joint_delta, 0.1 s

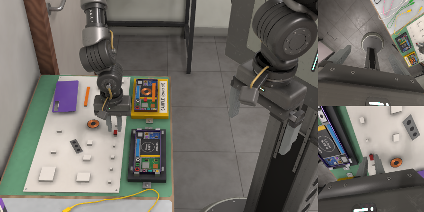R joints 79 57 -124 114 -52 -21 -90, 364 -393 43, 0 0 -100, 77 -64 0, 20. L joints 129 21 -93 130 -74 34 -157, 368 121 445, 0 0 -100, 0 -100 0, 110. Torso joints 866. Base. Camera 840 398 957, -48 -57 -67, -77 63 1

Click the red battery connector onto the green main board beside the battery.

R484495500486514496489500 B500500500
